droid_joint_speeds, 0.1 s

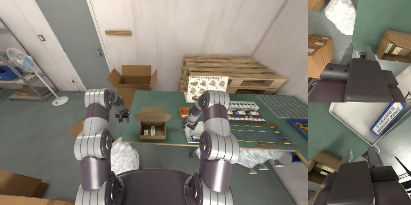R joints 11 42 16 97 0 25 27, 458 -262 105, -1 0 -100, -61 -79 0, 49. L joints 7 46 9 87 0 37 -7, 518 240 144, 1 0 -100, -1 -100 0, 40. Torso joints 845. Base. Camera 26 0 844, 71 0 -70, 0 -100 0

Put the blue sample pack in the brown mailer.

[0.53, 0.13, -0.02, -0.17, 0.01, 0.06, 1.05, 0.48, 0.00, -0.01, 0.00, 0.00, 0.00, 0.01, 0.00, 0.58, -0.005, 0.000, 0.000, 0.00]
